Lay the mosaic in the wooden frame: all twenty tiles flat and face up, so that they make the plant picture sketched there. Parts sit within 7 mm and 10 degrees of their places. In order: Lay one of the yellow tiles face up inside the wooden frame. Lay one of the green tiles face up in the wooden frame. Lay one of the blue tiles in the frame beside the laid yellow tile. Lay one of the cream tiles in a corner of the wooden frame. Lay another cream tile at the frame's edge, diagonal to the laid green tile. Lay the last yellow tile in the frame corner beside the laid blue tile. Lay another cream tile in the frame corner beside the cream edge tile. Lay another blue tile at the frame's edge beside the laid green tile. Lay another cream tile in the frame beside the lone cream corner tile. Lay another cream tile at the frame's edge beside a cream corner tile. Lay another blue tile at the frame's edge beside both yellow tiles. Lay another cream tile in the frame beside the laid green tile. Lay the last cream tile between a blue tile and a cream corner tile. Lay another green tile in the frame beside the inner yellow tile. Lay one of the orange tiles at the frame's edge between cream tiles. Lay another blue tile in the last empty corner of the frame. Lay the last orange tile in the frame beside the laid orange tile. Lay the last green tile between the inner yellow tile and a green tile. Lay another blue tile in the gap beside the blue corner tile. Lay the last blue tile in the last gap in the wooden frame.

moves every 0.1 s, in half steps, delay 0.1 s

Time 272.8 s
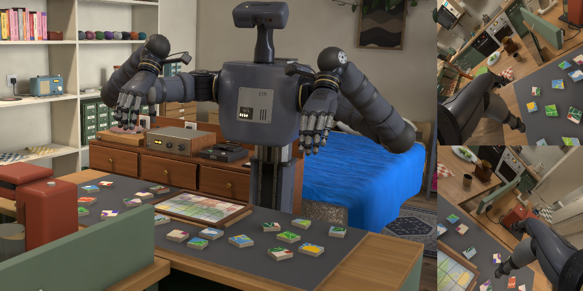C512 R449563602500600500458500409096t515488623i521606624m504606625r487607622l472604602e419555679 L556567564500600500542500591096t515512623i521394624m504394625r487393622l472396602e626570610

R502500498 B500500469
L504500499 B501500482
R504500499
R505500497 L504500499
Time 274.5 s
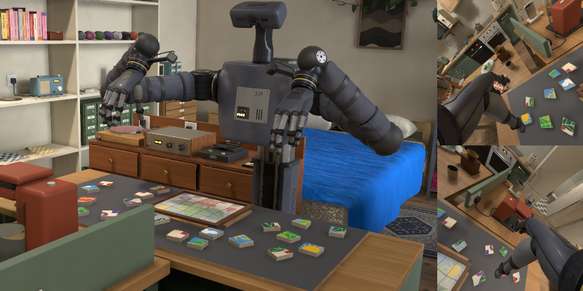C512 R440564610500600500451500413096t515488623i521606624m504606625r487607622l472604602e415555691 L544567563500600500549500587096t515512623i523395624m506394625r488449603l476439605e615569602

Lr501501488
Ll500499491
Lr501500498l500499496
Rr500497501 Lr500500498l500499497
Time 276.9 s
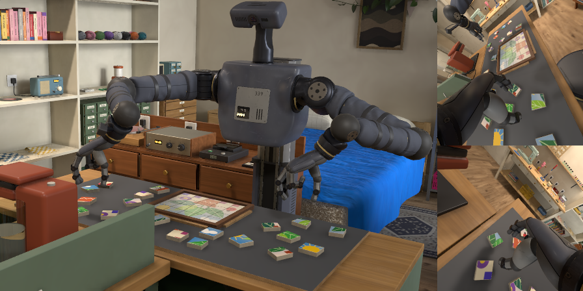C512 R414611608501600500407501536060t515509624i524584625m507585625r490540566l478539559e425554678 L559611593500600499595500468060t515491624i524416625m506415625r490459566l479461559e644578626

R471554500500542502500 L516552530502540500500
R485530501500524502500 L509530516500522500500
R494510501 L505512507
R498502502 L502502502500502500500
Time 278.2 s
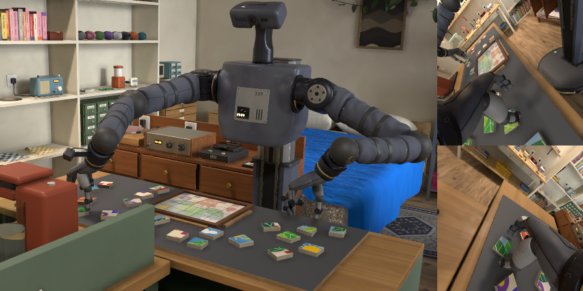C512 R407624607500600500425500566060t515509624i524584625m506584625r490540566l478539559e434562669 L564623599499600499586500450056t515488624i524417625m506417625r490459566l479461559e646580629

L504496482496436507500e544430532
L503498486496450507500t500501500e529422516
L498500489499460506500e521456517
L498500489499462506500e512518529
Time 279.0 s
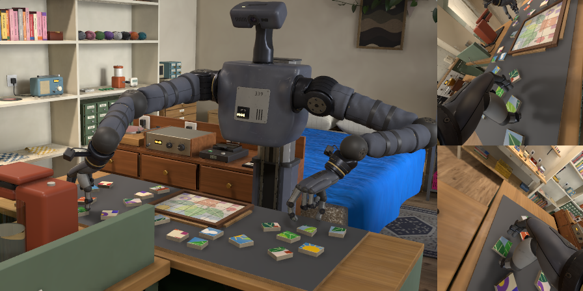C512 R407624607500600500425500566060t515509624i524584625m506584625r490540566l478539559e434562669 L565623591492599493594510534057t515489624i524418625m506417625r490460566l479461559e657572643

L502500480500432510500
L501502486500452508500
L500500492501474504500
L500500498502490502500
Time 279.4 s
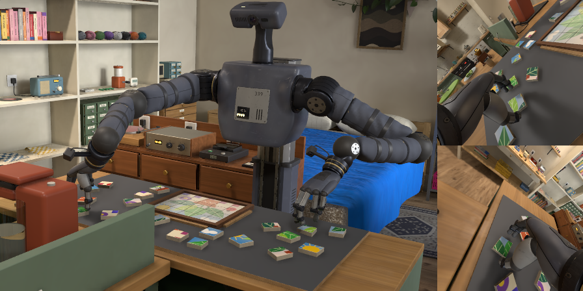C512 R407624607500600500425500566060t515509624i524584625m506584625r490540566l478539559e434562669 L565623588489599489569516570057t515489624i524418625m506417625r490460566l479461559e656586651

hold
hold
hold
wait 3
L498502500503498497500
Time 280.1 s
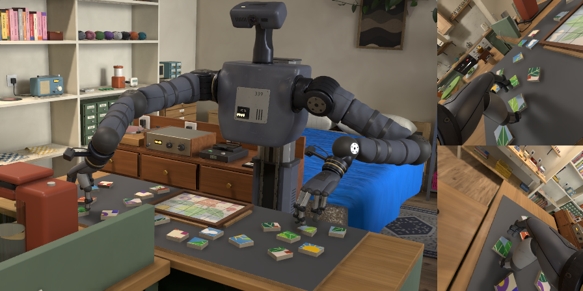C512 R407624607500600500425500566060t515509624i524584625m506584625r490540566l478539559e434562669 L565623587488599489568516572057t515489624i524418625m506417625r490460566l479461559e655588652

L497502497506494493500
L497502495511492488500
L497502493515490485500
L499502496513492488500
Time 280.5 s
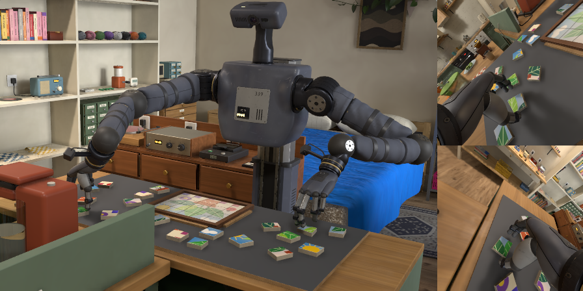C512 R407624607500600500425500566060t515509624i524584625m506584625r490540566l478539559e434562669 L565624587496600495565507576057t515489624i524418625m506417625r490460566l479461559e654586647

L500500498508494493500
L500500500
hold
hold
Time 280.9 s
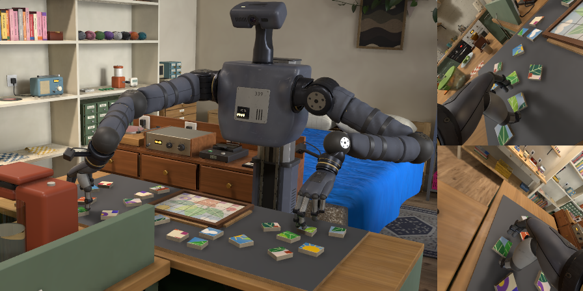C512 R407624607500600500425500566060t515509624i524584625m506584625r490540566l478539559e434562669 L565624587500600500562500578057t515489624i524418625m506417625r490460566l479461559e652584641

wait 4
L500502502500504500500t500497500i500501500m500501500
L499506504500512500500t500492500i500504500m500504499r500499498l500500499
L501508504500514500500t500497500i500502500m500502500r500499500l500500501
L501510504500508500500t500492499i500505499m500505499r500500498l500500499
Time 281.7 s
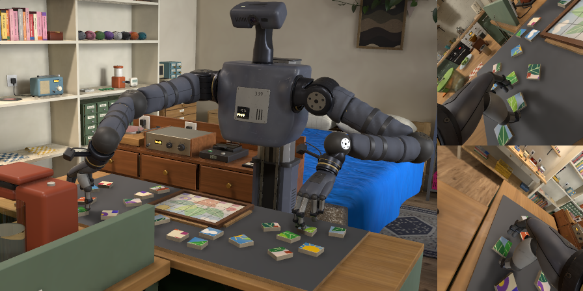C512 R407624607500600500425500566060t515509624i524584625m506584625r490540566l478539559e434562669 L565624587500600500565500576053t515486624i524419625m506419625r490460566l479461559e652583641

L502510502t500502500i500499500m501500500r500500501l500500501
L500512502t500503500i500499500
L500512500
L500510500
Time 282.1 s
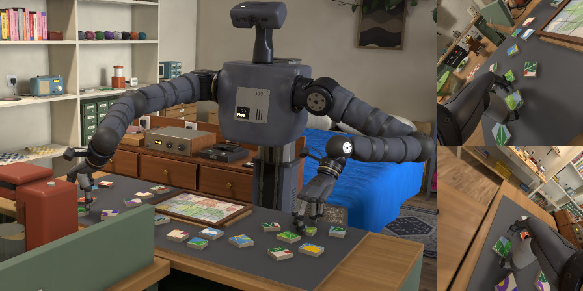C512 R407624607500600500425500566060t515509624i524584625m506584625r490540566l478539559e434562669 L565626587500600500568500573047t515483624i524421625m506421625r490460565l479461559e653583642

L500510502
L500512502
L500512500
L500500500
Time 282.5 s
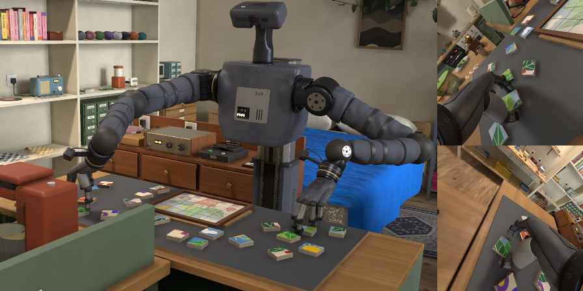C512 R407624607500600500425500566060t515509624i524584625m506584625r490540566l478539559e434562669 L565629588500600500568500573052t515486624i524420625m507420625r490460566l479461560e653585643

hold
hold
hold
hold
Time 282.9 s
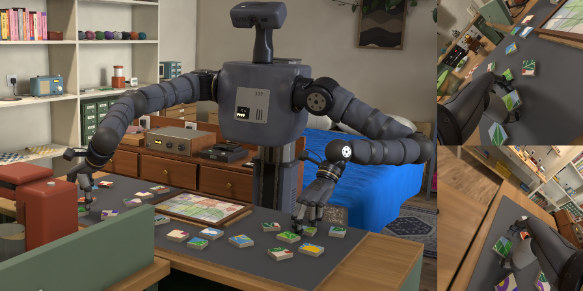C512 R407624607500600500425500566060t515509624i524584625m506584625r490540566l478539559e434562669 L565629588500600500568500573052t515487624i524420625m507420625r490460566l479461560e653585643

hold
L502500498t500498500i500501500m500501500
L503498497t500489500i500510500m500510500
Lt500496500i500502500m500501500
Lt500490499i499504500m499504500r500500498l500500498
Lt501485497i499506499m499506498r500500497
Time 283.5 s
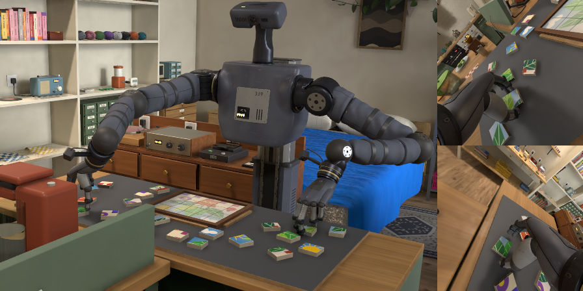C512 R407624607500600500425500566060t515509624i524584625m506584625r490540566l478539559e434562669 L565629587500600500568500573040t515480624i524426625m507426625r490460566l479461560e653584643

Lt501484497i499508499m499508498l501500497
L500498502i500508499m500508499r500500497
L500494502i500508499m500508499r500500497l501499497
L500484500
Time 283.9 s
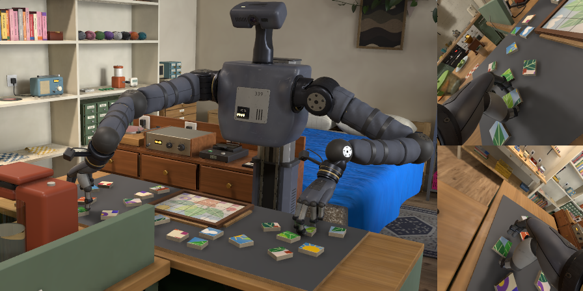C512 R407624607500600500425500566060t515509624i524584625m506584625r490540566l478539559e434562669 L565629587500600500568500573036t515477624i523426625m506426625r490460563l479461557e653584643

L498474502t501486497r500500497l500500498
L486470507m500507498l500500498
L468472514r499500497l500500498
L439478526e456548468
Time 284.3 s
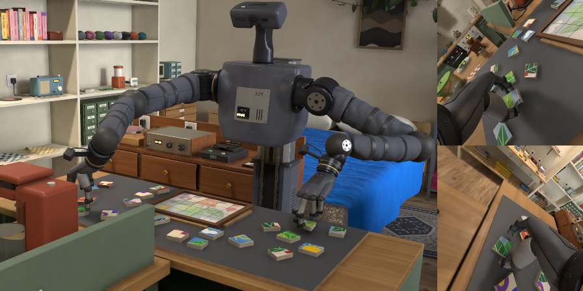C512 R407624607500600500425500566060t515509624i524584625m506584625r490540566l478539559e434562669 L564624588500600500568500573036t515477624i524427625m506427625r491460560l479460554e653582641

L414484537r500499498l500499498e423582459
L397488543500498500500
L390492546
L390494548r499499499l500499499
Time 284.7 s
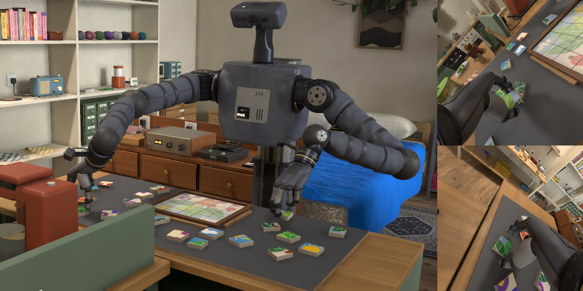C512 R407624607500600500425500566060t515509624i524584625m506584625r490540566l478539559e434562669 L547621595500600500567500574036t515477624i524427625m506427625r490459557l479459552e638597632

L390496548
L390498546500498500500
L390500548r500498499
L390502548500498502500
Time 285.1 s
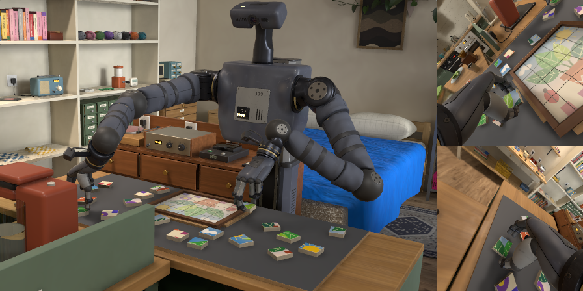C512 R407624607500600500425500566060t515509624i524584625m506584625r490540566l478539559e434562669 L522620606500600500567500574036t515477624i524427625m506427625r490458556l478458551e609611624

L391502548
L391504548
L392506546500498500500
L403508543e409482493
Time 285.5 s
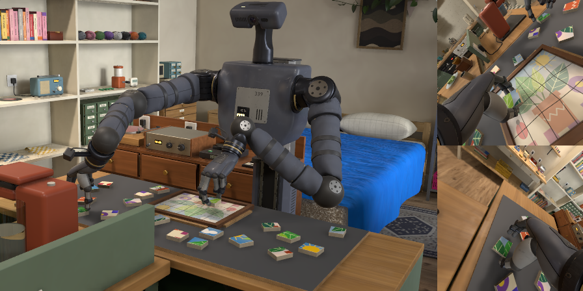C512 R407624607500600500425500566060t515509624i524584625m506584625r490540566l478539559e434562669 L498621616500600500566500575036t515477624i524427625m506427625r490457556l478458551e581615625

L416510537e434460472
L444508523e458466477
L468506514e476480489
Le491492494
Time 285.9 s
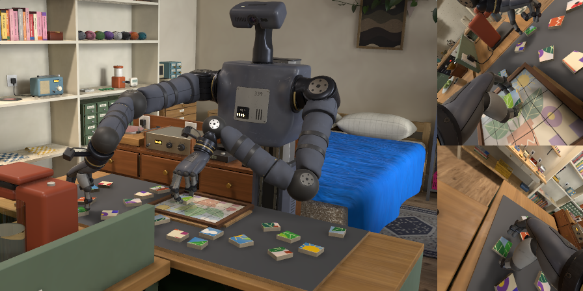C512 R406624607500600500425500566060t515509624i524584625m506584625r490540566l478539559e434562669 L479622624501600499565500576036t515477624i524427625m506427625r490457556l478458551e565610622

L498500502
hold
hold
hold
hold
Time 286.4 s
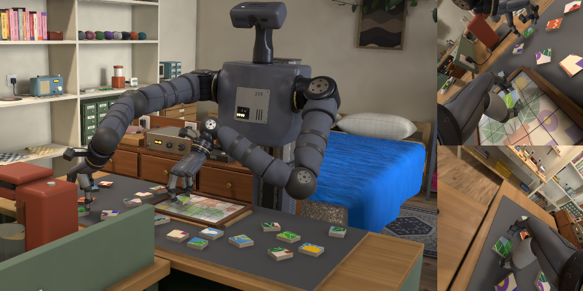C512 R407624607500600500425500566060t515509624i524584625m506584625r490540566l478539559e434562669 L478623625500600500565500576036t515477624i524427625m506427625r490457556l478458551e564609621

hold
R500502500t500503500i500499500m500499500 L502502500500498500500
R498506502t500508500i500496500m500496499r500501499l501500499 L502506502
R498508502t500503500i500498500m500499500r500501500l501500500 L502510502498498500500
R498508502t500507500i500495500m500496500r500500499l500500499 L500512500
R500508502t500497500i500501500m500500501r500500501l500500501 L500512500
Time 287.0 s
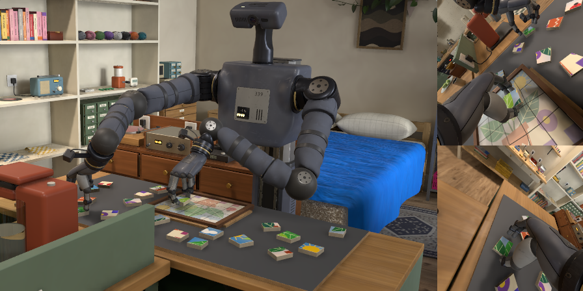C512 R406625608500600500425500566052t515514624i524581625m506582625r490540566l479539559e434563669 L478624625500600499564500577036t515477624i524427625m506427625r490457556l478458551e564609622

R500510502i500501500 L502510500
R500510500m500501500 L500506500
R500510500 L500504500
R500512500
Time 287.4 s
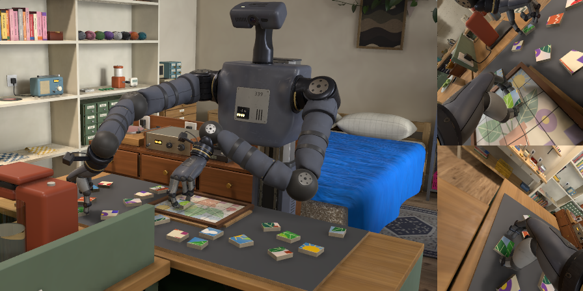C512 R406627608500600500425500566054t515512624i524582625m506582626r490540567l479539560e434564669 L478626625500600499564500577036t515477624i524427625m506427625r490457556l478458551e565610622

R500512500
R500510500
R500510502
R500500500 L500500500
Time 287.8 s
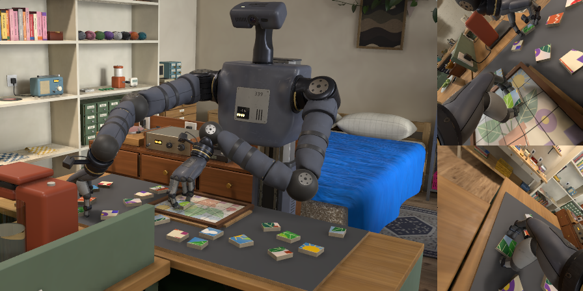C512 R406629608500600500425500566055t515512624i524582625m506582625r490540567l479539560e435565669 L478627625500600499564501577036t515477624i524427625m506427625r490457556l478458551e565610622

Rt500501500
R500500500
hold
hold
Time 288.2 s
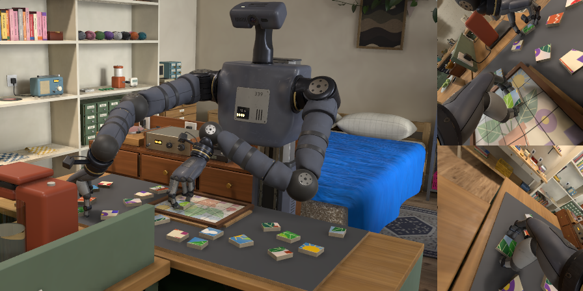C512 R406629608500600500425500566055t515512624i524582625m506582625r490540567l479539560e435565669 L478627625500600499564501577036t515477624i524427625m506427625r490457556l478458551e565610622

hold
R498500500t500508500i500492500m500493500 L500502500t501492499i499504500m500504499
R498498498t500503500i500499500m500499500r500500499 Lt500499500i500501500m500501500
Rt500509499i500496500m500496499r500500498l500500498 Lt500501500i500499500m500499500
Rt501514498i499494499m500493498r500500497l501500497 Lt500502500i500497500m500497500
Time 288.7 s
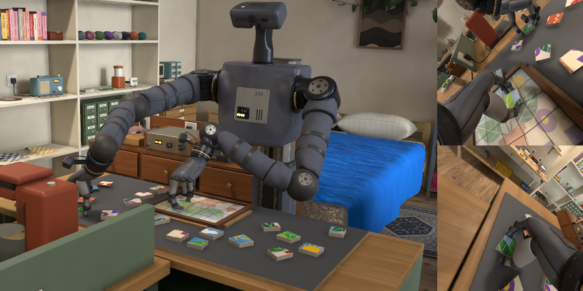C512 R406629607500600500425500566046t515516624i524577625m506578625r490540567l479539560e435565669 L478627625500600499564501577037t516478624i524427626m507426625r490457556l478458551e565610622

Rt501516497i499491499m500492498r500500497 L500498500t500503500i500496500m500496500
Rt501513498i499492499m500493499r500500497l501501497 L500494500t500508500i500493500m500493500r500501502l500501501
R500498500t500513498i500492499m500493499r500500497 L500484500t500512500i500490500m500490500r500502504l500502504
R500494500m500492499r500500497l500500498 L502474498500502500500r500504505l500501503
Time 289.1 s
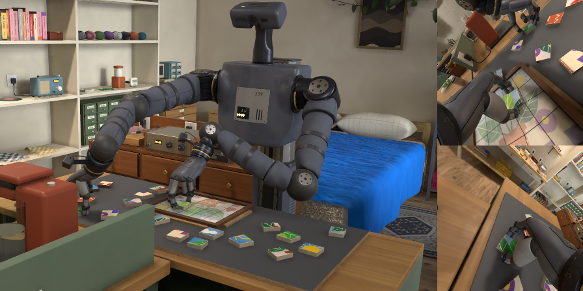C512 R406629607500600500425500566039t516522624i523576625m506576624r490540563l479539557e435565669 L478626625500600499564501577045t515482624i524422626m507422626r490457556l478458551e565610622

R500482500t501514497r500500497l500500498 L508476491500508500500r500501506l501501505
R502472500500498500500l500500498 L515482479500518500500t500503500r500500504e529478467
R516470501500490500500i499493499r500501497l500501498 L530486455500538500500r500499503l500500503e565468453
R535472501500480500500 L544490436502554498500r500500502l500500502
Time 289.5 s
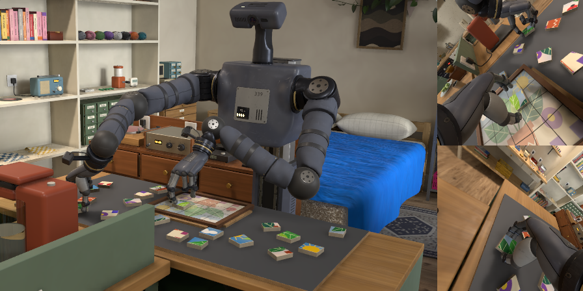C512 R406626607500600500424500565038t515521624i524575625m506575625r490540560l479540554e434563669 L479622623500600499569501572063t515492624i524415626m507414625r490459563l479460556e567607618

R567478504500462500500 L554494428502562498500r500500502l500500502
R594482508500444500500r500501498l500501498 L555496424502566500500
R608488511500436500500 L553496423502566500500r500500501
R612494510500434498500 L553498423500566502500l501501501
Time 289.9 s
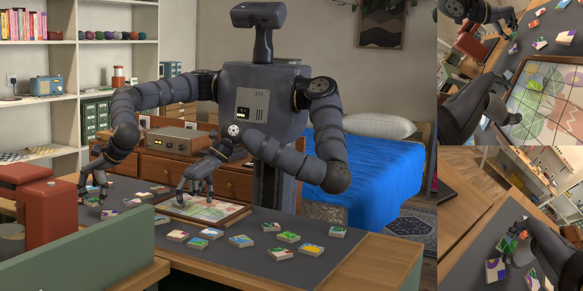C512 R420621608499600500409499541038t515521624i524575625m506575625r490541557l478541552e427559675 L490620607501600500594499534064t515493624i524414626m507414625r490459565l478460559e588599609

R615498506502432498500r499501499 L554500421500566502500
R615500508502432500500 L554502421500566500500
R615500508500432498500 L553502423502568500500
R613500508500432498500 L553504423502568500500
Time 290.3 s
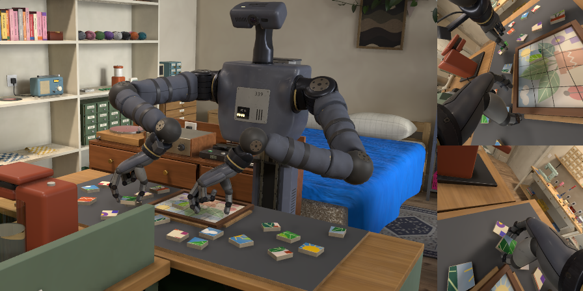C512 R445620610499600500400499491038t515521624i524575625m506575625r490542556l478542551e425557677 L502620590500600499599499485064t515493624i524414626m507414625r490459566l479461560e599591605

R613502508500432498500 L551506425500568500500
R615504508500434498500 L550510427500566500500
R615504508500434498500 L547512434500560500500
R610506509500434500500 L539512443498550500500e450464483
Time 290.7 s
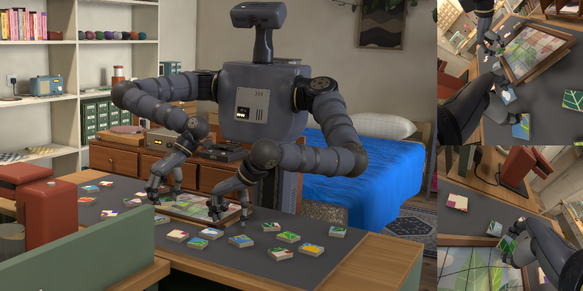C512 R470620612499600500418500442038t515521624i524575625m506575625r490542556l478542551e428555674 L513621573500600501579501438064t515493624i524414626m507414625r490459566l479461560e592585601

R598510509500440500500 L527510461498534500500e464470488
R584510508500450498500 L515508479498520500500
R558508504500466498500 L506504491
R532506503500480500500
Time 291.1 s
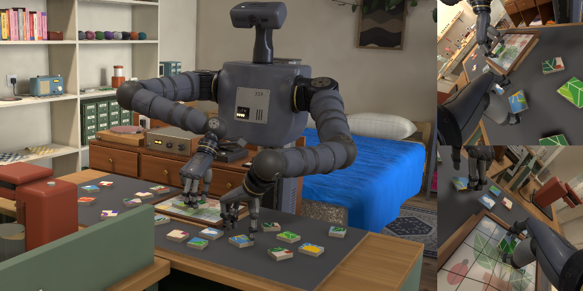C512 R492622614499600500452500412038t515521624i524575625m506575625r489542556l478542551e433555669 L520624564499600501559501419064t515493624i524414626m507414625r490459566l479461560e584579599

R514502501 L500500500
hold
hold
R498500502500500498500
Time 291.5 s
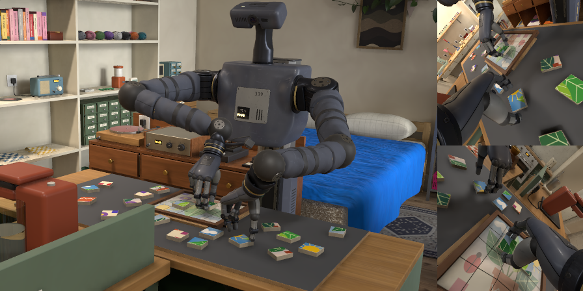C512 R497623614499600500460500408038t515521624i524575625m506575625r489542556l478542551e435555668 L520624564499600500558500419064t515493624i524414626m507414625r490459566l479461560e584579599

hold
hold
hold
R500504500499502504500 L502508502t500497500m500501500
